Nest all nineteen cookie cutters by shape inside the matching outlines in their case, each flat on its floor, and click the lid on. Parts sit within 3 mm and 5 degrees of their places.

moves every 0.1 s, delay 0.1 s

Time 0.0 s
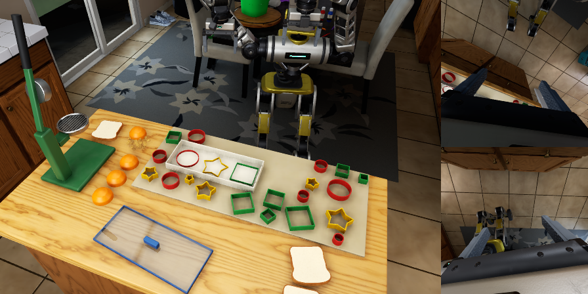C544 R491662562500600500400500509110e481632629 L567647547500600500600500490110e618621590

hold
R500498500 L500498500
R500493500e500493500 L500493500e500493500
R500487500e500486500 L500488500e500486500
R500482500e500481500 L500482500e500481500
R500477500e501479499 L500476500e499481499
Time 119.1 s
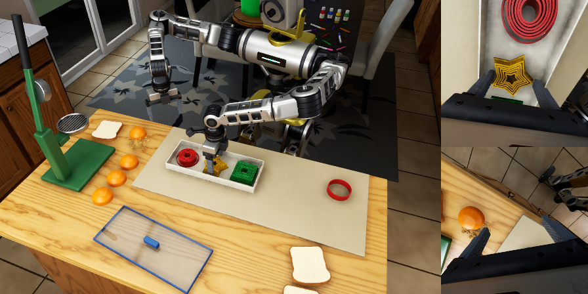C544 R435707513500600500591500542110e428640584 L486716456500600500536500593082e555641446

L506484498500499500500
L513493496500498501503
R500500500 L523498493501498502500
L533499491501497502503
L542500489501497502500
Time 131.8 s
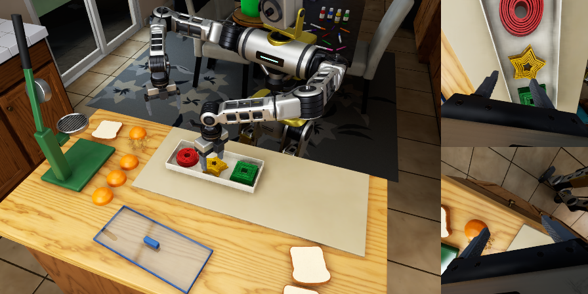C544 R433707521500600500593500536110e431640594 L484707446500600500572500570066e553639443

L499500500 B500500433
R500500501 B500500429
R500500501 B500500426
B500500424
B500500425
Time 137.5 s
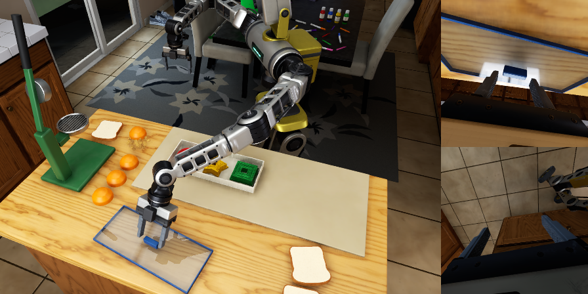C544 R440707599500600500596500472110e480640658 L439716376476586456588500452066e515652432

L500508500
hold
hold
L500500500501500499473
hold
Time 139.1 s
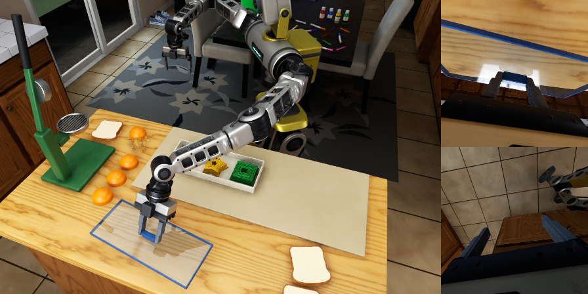C544 R440707599500600500596500472110e480640658 L439709376476587456588500452049e516649431

L513491522500498500500
L518495531500498500500
L523497539500498499500
L527498544500498499500
L528500546500498500500
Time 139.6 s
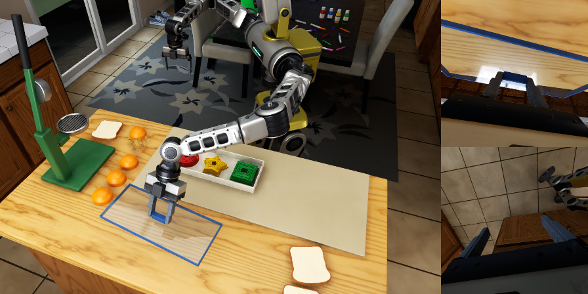C544 R440707599500600500596500472110e480640658 L446703387478586455589499454049e529640425

L528500547501498500500
L527500547501498499500
L527500547500498499500
L527500547500497499500e508495499
L527500547
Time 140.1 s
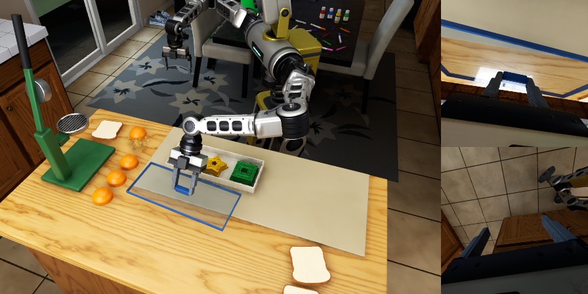C544 R440707599500600500596500472110e480640658 L462703415480586454591499458049e541639421

L527500547500498499500
L528500546500498499500
L526499545500498499500
L524500542500498499500
L521502536500498499500
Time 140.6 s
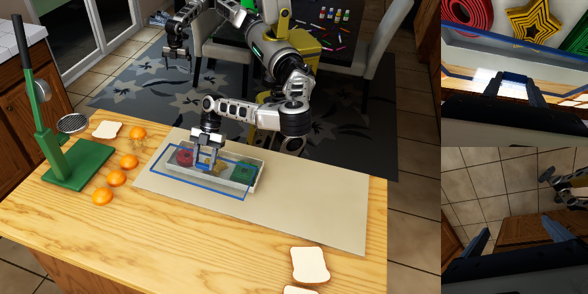C544 R440707599500600500596500472110e480640658 L476703438482587453592498462049e541637422

L517504528500498499500e484495506
L511505519e487496505
L506505512e491499503
L503505506
L501505502
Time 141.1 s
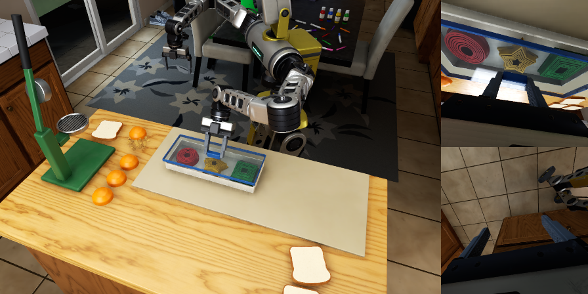C544 R440707599500600500596500472110e480640658 L485705454484587452593497464049e534635424

L500504500500499500500
L500503500
L500502500
L500501500
hold
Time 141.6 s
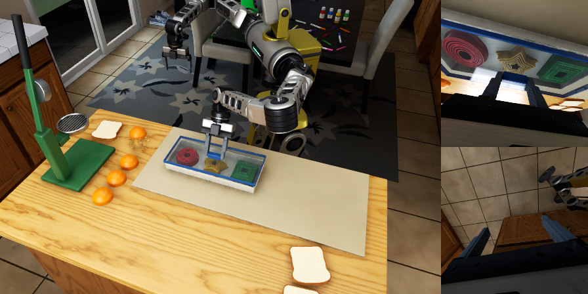C544 R440707599500600500596500472110e480640658 L485707455485587452594497465049e532636424

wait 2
L500500501
L500501502
L500502501
L500503500
L500503500
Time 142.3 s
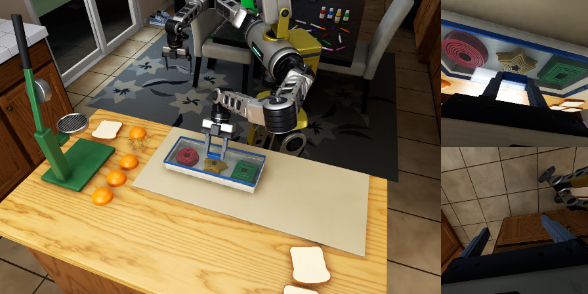C544 R440707599500600500596500472110e480640658 L485708455485587452594497465049e532636425

L500503500
L500503500
L500503501500500501500
L500503501500500502500
L501503500
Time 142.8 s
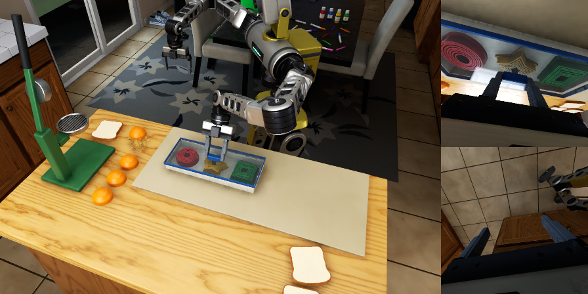C544 R440707599500600500596500472110e480640658 L485710455484587452594498465049e531637425

L500503500500501501500
L500502500
L500501500
hold
hold
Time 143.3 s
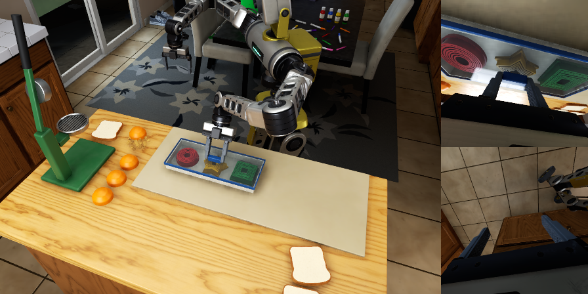C544 R440707599500600500596500472110e480640658 L485711455482586453593500464049e532638424

L500502500
L500504500
L501506500
L501508500500500500500
L501510500
L501511500
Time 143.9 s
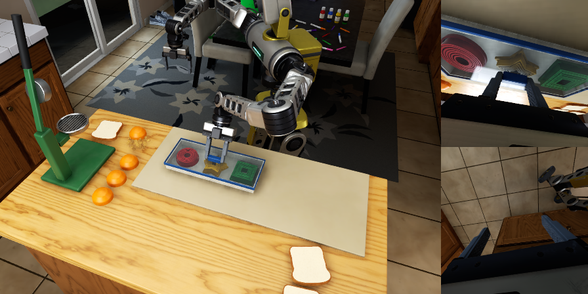C544 R440707599500600500596500472110e480640658 L485712455481586452593500464049e531639424

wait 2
L500507500
L500505500
L500502500
L500500500
L500498500
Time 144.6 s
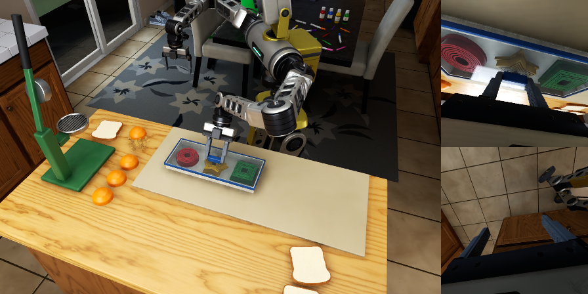C544 R440707599500600500596500472110e480640658 L485712455481586452593500464049e531639424

L500496500
hold
L500496501
L500496501
hold
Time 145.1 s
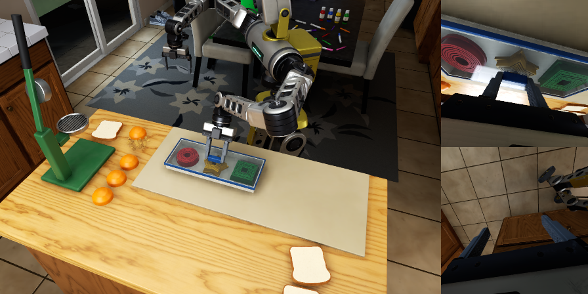C544 R440706599500600500596500472110e480640658 L485711455482586453593500464049e532639424

hold
hold
L500500500
L500501500
L500501500
L500501501
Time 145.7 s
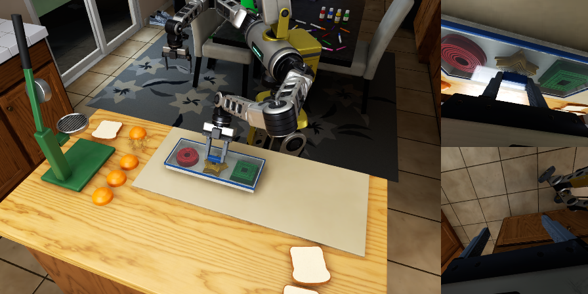C544 R440707599500600500596500472110e480640658 L485712455482586453593500464049e532639424

L501500501
L501501501500500499516
hold
hold
L500500500501500500500
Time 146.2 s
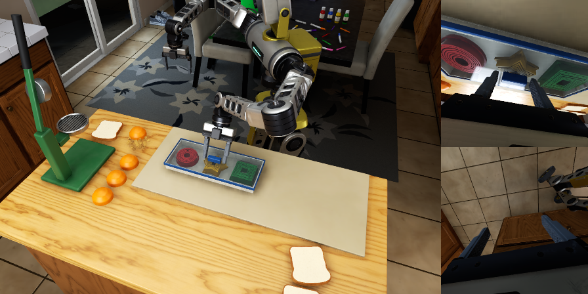C544 R440707599500600500596500472110e480640658 L485712455482586452593500464065e531639424

L500499500
L501494500
L501488500
L500481500
L500477500e506487501
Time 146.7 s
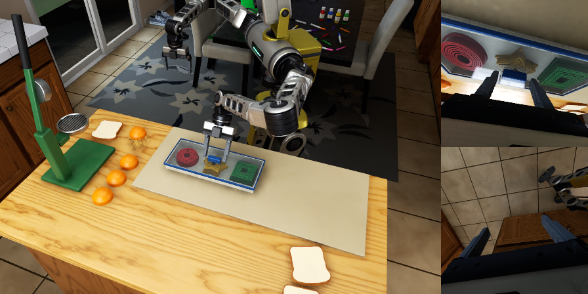C544 R440707599500600500596500472110e480640658 L485710455482586453593500464065e533638424

L500479501503499498500
L500482502508500497522
L501476502512500495500
L502468503515500494527
L501467504516500494500
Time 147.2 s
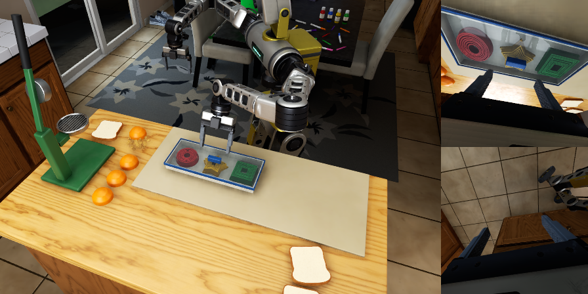C544 R440707599500600500596500472110e480640658 L486697456486592463594500465087e540633423

L501471504515500495500
L500479503511500496500
L500487501506500497500
L500494500
hold
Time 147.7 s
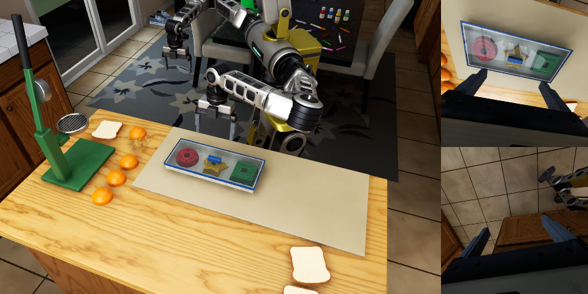C544 R440707599500600500596500472110e480640658 L486683457494599485593500464109e547632422

hold
hold
hold
hold
hold
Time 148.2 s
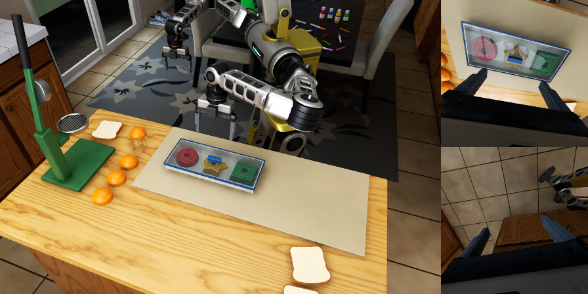C544 R440707599500600500596500472110e480640658 L486683457494599485593500464109e547632422

hold
hold
hold
hold
hold
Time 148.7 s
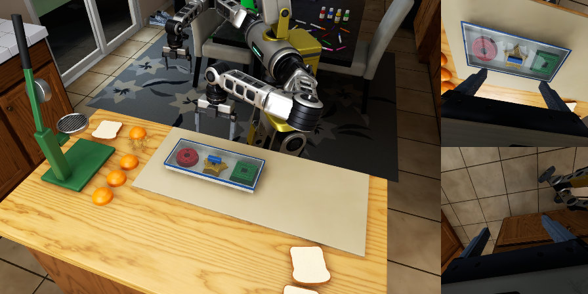C544 R440707599500600500596500472110e480640658 L486683457494599485593500464109e547632422

done
